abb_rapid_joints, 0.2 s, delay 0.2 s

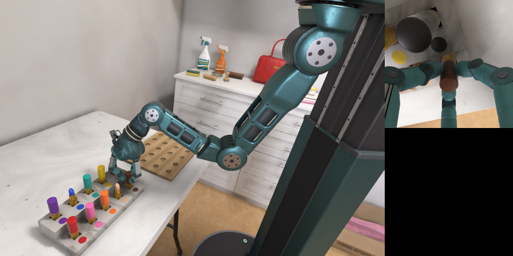R joints 11 15 103 14 -81 161, 515 -60 69, 0 0 -100, -98 -18 0, 18, tips 0 -18 151, 15 9 151, -14 8 151. Torso joints 631. Base. Camera 422 490 551, -15 -88 -46, -99 11 12
MoveAbsJ [11.3,15.4,103.1,14.0,-80.5,160.5], vmax, fine, tool0;
g_MoveTo 17.7;
Set_thumb [0.0,-17.6,151.2];
Set_index [15.3,8.8,151.3];
Set_middle [-14.0,8.1,151.1];
Set_torso [631.1];
Set_base [0.0,0.0,0.0];

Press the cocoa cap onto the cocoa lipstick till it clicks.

MoveAbsJ [11.4,15.9,104.2,14.0,-82.2,160.9], vmax, fine, tool0;
g_MoveTo 38.5;
Set_thumb [0.0,-28.8,151.8];
Set_index [24.4,14.2,151.9];
Set_middle [-24.6,13.9,151.7];
